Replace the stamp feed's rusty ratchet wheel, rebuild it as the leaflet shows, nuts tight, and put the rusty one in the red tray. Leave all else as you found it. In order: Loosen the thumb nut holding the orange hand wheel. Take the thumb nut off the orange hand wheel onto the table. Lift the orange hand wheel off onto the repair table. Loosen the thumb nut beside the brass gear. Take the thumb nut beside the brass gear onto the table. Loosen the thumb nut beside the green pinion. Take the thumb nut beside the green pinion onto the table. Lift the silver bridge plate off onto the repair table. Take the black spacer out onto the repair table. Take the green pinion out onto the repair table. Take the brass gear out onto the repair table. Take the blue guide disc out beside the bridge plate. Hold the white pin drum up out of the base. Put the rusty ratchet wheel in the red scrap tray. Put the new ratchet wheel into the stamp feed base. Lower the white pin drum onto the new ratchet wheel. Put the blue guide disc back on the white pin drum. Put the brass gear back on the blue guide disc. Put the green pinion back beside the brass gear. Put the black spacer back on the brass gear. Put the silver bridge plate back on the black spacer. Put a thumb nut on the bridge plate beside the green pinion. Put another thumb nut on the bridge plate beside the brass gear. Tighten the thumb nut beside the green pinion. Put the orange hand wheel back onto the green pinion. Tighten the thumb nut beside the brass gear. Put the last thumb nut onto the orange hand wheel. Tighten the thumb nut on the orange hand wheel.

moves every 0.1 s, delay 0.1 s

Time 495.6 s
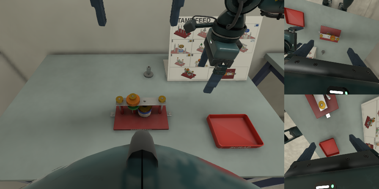C550 R551573328499600500517500599110e612512285 L501525310500600500400500502110e429483290 E500550

hold
hold
R492502500500510500495 L491509502500494500497
R483505500500522500484 L480520505500487500490
R472508500500536499500e479491515 L466532509500479500500
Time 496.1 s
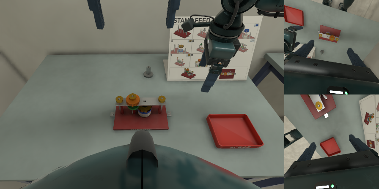C550 R548574329500600500533500594099e609511287 L497529311500600500400500493100e425484290 E500550

R465510500500546500484e473488517 L456540511500472500493
R461510500501552500500e469488518 L452545511500469500500
R461510499501554500487e466489518 L452546511500469500493
R460511499501555500500e463489517 L452546511500469500500
R460511499501555500487e462490515 L452546511500469500493
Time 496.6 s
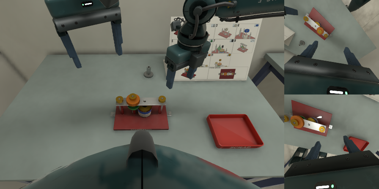C550 R530579329501600500591500541072e597506295 L475550317500600500415500447086e409490287 E500550

R460511499500555500500e460492513 L451546511500468500500
R461510500501555501488e459492511 L451546512500468500493
R460510500501555501500e458493509 L452546512500469501500
R460510500501554500488e457494507 L452546511500469501493e470536491
R461511499501553500500e456496504 L452546511500469500500e468547491
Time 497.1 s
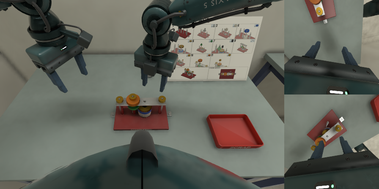C550 R507585329501600500578499438043e570501302 L448577324500600500463500407065e388506281 E500550

R463510500501551500493e458496501 L454544511500470500500e474541488
R471508500500541501500e467498500 L464534508501476501497e484527490
R481506500500529501500 L475524505501484501500e489522493
R490503500500515501500 L488511504500492501500e493514496
L496504502500497500500e498505499
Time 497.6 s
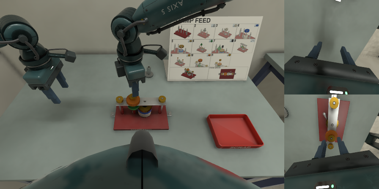C550 R494589329500600500526500403036e555500303 L431593328500600500500500400062e379521276 E500550

hold
hold
hold
hold
R500510500
R499520500
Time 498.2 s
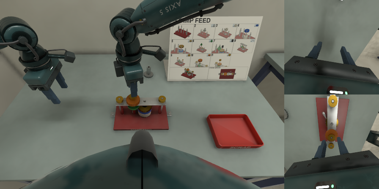C550 R493589329500600500526500403036e555501303 L431593329500600500500500400062e379521276 E500550

R499525500
R499522500
R500514500
hold
hold
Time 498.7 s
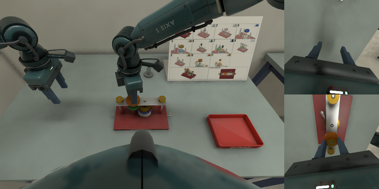C550 R493599329500600500526500403036e553505305 L431593329500600500500500400062e379521276 E500550

R500500500501501500480
hold
R500500500500500500500
hold
hold
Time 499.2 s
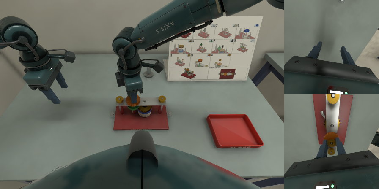C550 R493599329500600500525500403026e552505305 L431593329500600500500500400062e379521276 E500550

hold
R500500500500479500500
R500500500499457500500
R500500500499444500500
R500500500500440500500
R500500500500439500500
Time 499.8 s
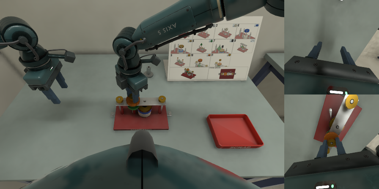C550 R493599329500600500576500435026e557510307 L431593329500600500500500400062e379521276 E500550

R500500500500439499500
R500500500500438499500
R499500500500438499500
R499500500499439499500
R499500500499438499500
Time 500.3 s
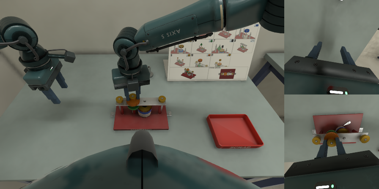C550 R493599329500600500592500540026e561517310 L431593329500600500500500400062e379521276 E500550

R499500500500438499500 L499500500
R499500500500438500500e503505501
R499500500500438500500
R499500500500438500500
R499500500500439500500
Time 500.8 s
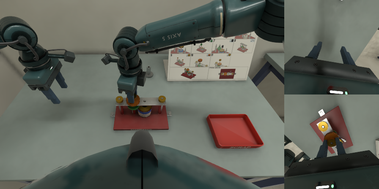C550 R493599329500600500504500600026e562521311 L431592329500600500500500400062e379521276 E500550

R499500500500439500500
R499500500500438499500
R499500500500438499500
R499500500499438499500
R499500500499438499500
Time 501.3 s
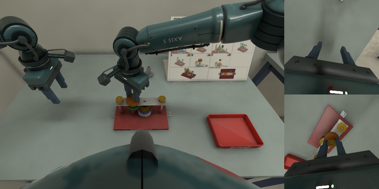C550 R493599329500600501412499548026e564526311 L431592329500600500500500400062e379521276 E500550

R499500500499438499500e501502500
R499500500499439499500
R499500500500442499500
R499500500500448500510 L500500500
R499500500500468500500
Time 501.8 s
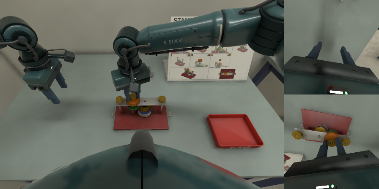C550 R493599329500600500416500445026e565528312 L431592329500600500500500400062e379521276 E500550

R500500499500492499500
R500500499500523499500
R500500500500546500500
R500500500500558501500e499492499
R500500500500561500500
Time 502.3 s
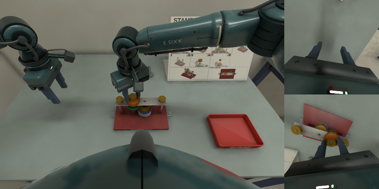C550 R493599329500600500405500468036e564527312 L431592329500600500500500400062e379521276 E500550

R500500500500562500500
R500500500501562500500
R501500500501562500500
R500499500500562501500
R500500500500561501500e498493499
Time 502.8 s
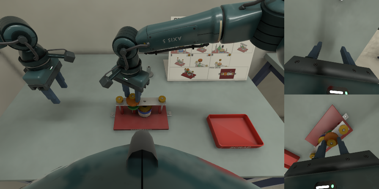C550 R493599329500600500430500571036e563524311 L431592329500600500500500400062e379521276 E500550

R500500500500561500500
R500500500501561500500
R500500500501562500500e496490498
R500500500500562500500
R500500500500562501500
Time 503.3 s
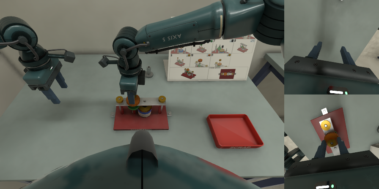C550 R493599329500600500533500594036e561519310 L431593329500600500500500400062e379521276 E500550

R500500500500561501500e496489497
R500500500500561500500
R500499500500561500500
R500500500501562500500
R500500500501562500500
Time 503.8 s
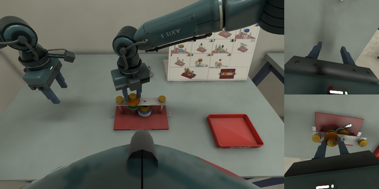C550 R493599329500600500599500512036e559514309 L431592329500600500500500400062e379521276 E500550

R500500500500562500500
R500500500500561500500e491486495
R500500500500556500480
R500500500500536500500
R500500500500514500500
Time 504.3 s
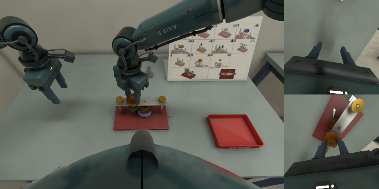C550 R493599329500600500560500420031e555508307 L431593329500600500500500400062e379521276 E500550

hold
hold
hold
hold
R500500500500476500500
R500500500500452500500
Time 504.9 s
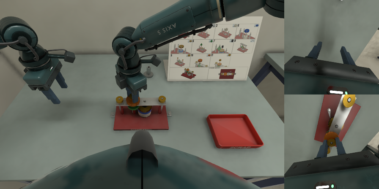C550 R493599329500600500565500424026e556509307 L431593329500600500500500400062e379521276 E500550

R500500500500440500500
R500500500500439500500
R500500500500439500500
R500500500499438500500
R499500500499438499500
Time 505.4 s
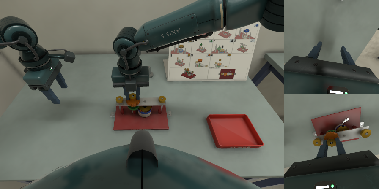C550 R493599329500600500597500524026e560516309 L431593329500600500500500400062e379521276 E500550

R499500500500439499500e503508502
R499500500500439500500
R499500500500438500500
R499500500500438500500
R499500500500438500500
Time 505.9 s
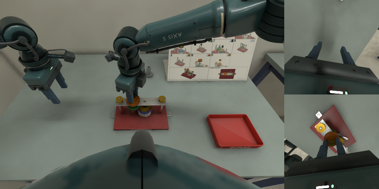C550 R493599329500600500521500598026e563521311 L431593329500600500500500400062e379521276 E500550

R499500500500438499500
R498500500500438499500e500506501
R498500499500439500500
R498500499499438500500
R499500499499438500500
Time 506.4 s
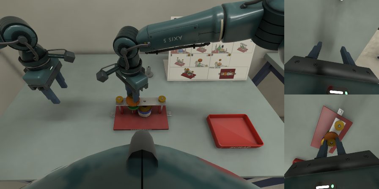C550 R493599329500600501422500562026e564525311 L431592329500600500500500400062e379521276 E500550

R499500499499438500500
R499500499499438499500e500502500
R499500499499438499500
R499500499500439499500
R499500499500443499510
